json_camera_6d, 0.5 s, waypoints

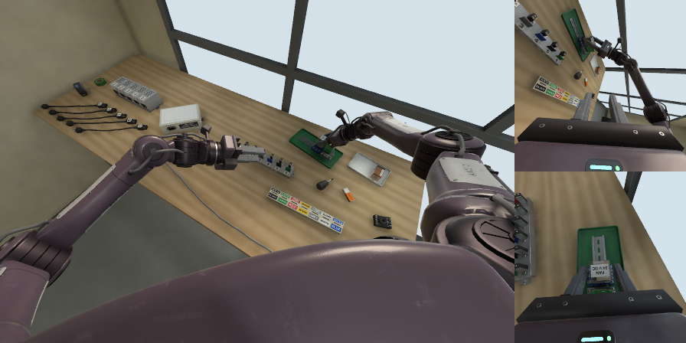R 305 -147 899, -45 6 89, 69 -62 39, 50. L -1 -50 585, 88 0 47, 42 -47 -78, 32. Base. Camera 1536, 0 -53 -85
{"right": {"position": [0.305, -0.147, 0.899], "rotation": [-0.573, -0.785, -0.235, 0.686, -0.617, 0.386], "gripper": 0.050}, "left": {"position": [-0.001, -0.050, 0.585], "rotation": [-0.221, -0.883, 0.415, 0.417, -0.470, -0.778], "gripper": 0.032}, "base": [0.000, 0.000, 0.000]}

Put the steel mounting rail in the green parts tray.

{"right": {"position": [0.320, -0.178, 0.821], "rotation": [-0.574, -0.785, -0.234, 0.687, -0.617, 0.385], "gripper": 0.050}, "left": {"position": [0.000, -0.050, 0.585], "rotation": [-0.220, -0.883, 0.415, 0.417, -0.470, -0.778], "gripper": 0.032}, "base": [0.000, 0.000, 0.000]}
